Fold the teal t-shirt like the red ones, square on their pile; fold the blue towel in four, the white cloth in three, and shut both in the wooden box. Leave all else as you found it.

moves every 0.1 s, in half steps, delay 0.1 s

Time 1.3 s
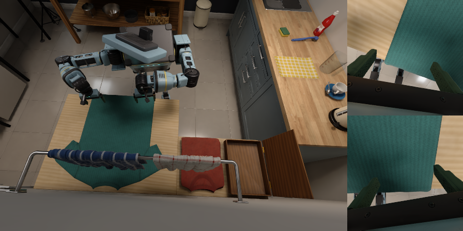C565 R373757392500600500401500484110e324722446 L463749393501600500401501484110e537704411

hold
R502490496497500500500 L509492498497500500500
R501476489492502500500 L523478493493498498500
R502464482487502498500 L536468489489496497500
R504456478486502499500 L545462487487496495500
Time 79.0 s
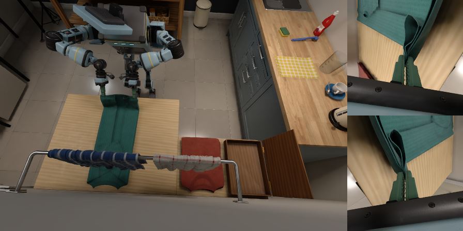C565 R384755403497573431496431428004e317693468 L440754401498572431502569572005e513694460

R499494482 L499494482
hold
L500500500500500500500
R499500501501500501500 L500500500
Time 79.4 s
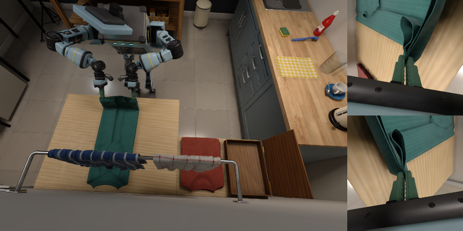C565 R384754400498574433496433426004e317693467 L440753398498574433503567574005e512694460

R500500500
hold
hold
B505500500
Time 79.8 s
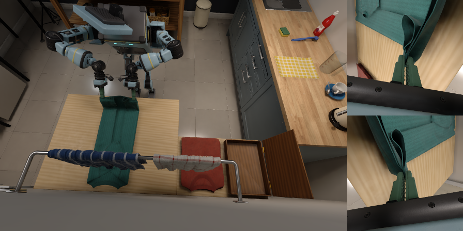C565 R384754400497574433497433426004e318693467 L440753398498574433503567574005e512694460

B514500500
B524500500
B534500500
B544500499
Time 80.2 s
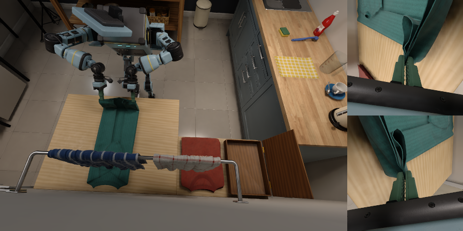C565 R383754393497574433497433426004e317693462 L440753391498574433503567574005e512694455

B552500499
B558500499
B562500500
B566500500
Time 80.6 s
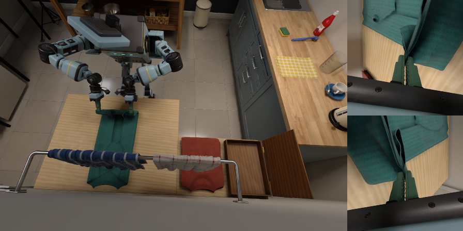C565 R382754370497574433496433426004e316693441 L438753368498574433503567574005e511694433

B567500499
B568500499
B566500499
B563500499
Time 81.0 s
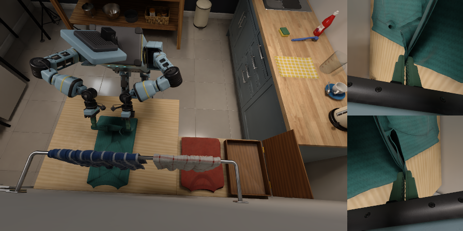C565 R381754341497574433496433426004e315693412 L437753338498574433503567574005e510694404

B558500499
B551500500
B544500500
B535500500
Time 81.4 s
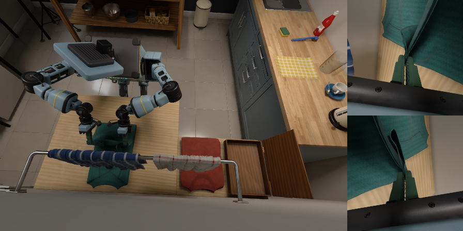C565 R379754316497575433496433426004e314693387 L436754314498574433503567574005e508694378

B525500500
B514500500
hold
hold
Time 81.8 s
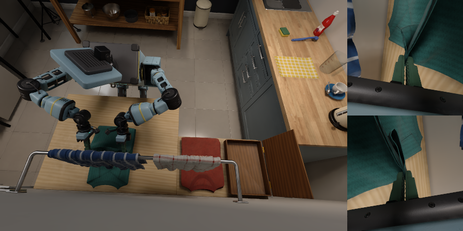C565 R379754307497575433496433426004e313693375 L435754304498574433503567574005e508694367

hold
hold
hold
hold
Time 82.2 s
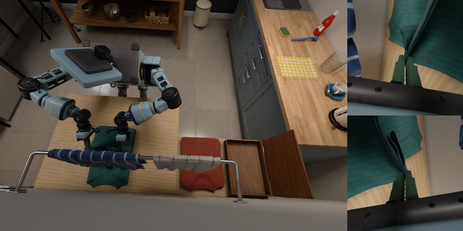C565 R379754308497574433496433426004e313693375 L435753305498574433503567574005e508694367

hold
R502506490 L502506490
R502514479499500501500 L502514479
R503520470497500500500 L504520472497500500500
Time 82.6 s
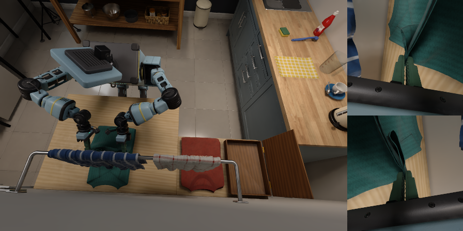C565 R379754307497574433496433426004e314693375 L435754304498574433503567574005e508695366

R503522468497498500500 L504520466
R503522465497498500500 L503522465497500500500
R503524462497498500500 L503524462496500501500
R503526459497500500500 L503528459
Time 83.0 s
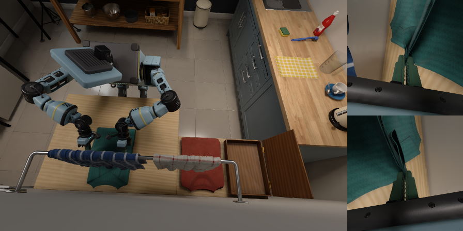C565 R380760299497573432497432427004e316697372 L436759296498573431503569573005e506698364

R502530458497500500500e521520484 L502530458497500500500
R499532455e521520484 L501532456497500500500e481518488
R497532455497500500500 L499530455
R498528453497500500500 L498528453
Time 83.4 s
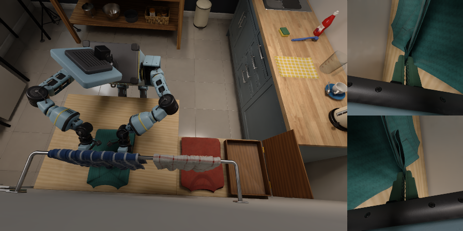C565 R380765291497572430497430428004e320702368 L436764288497571430503570571005e504703362

R498524453 L498526453499500501500
R500520452 L497520452
R498516450 L498516450
R498514450 L500512452
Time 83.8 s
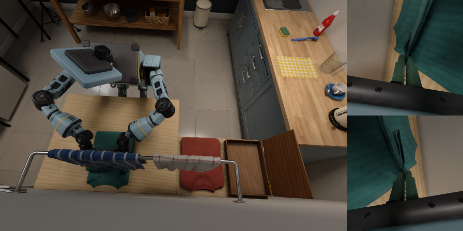C565 R379771279497571430497430429004e324708365 L436770277497571429502571571005e499709359

R498510453 L499512455
R499506457e527512491 L498508459499500499500
R498506462 L499506460
R499502466 L499502466e473504494
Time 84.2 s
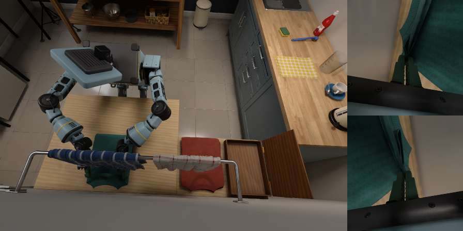C565 R379773269497571430497430429004e330712363 L435772267497571429503571571005e493713356

R499502472 L500502473e476502495
R499500484 L499500484e486502496
Le499508499
R501498499
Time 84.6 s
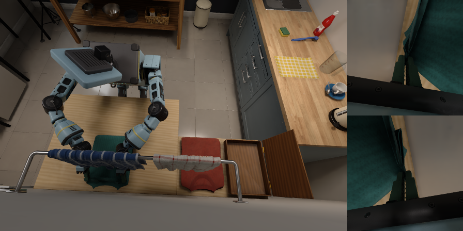C565 R379774264497571430497430429004e334715361 L435773262497571429503571571005e488714355

hold
hold
hold
hold
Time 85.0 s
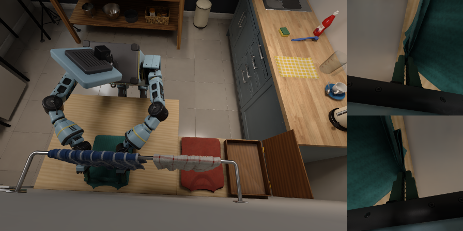C565 R379774264497571430497430429004e334715361 L435773262497570429503571570005e489715355

hold
hold
hold
hold
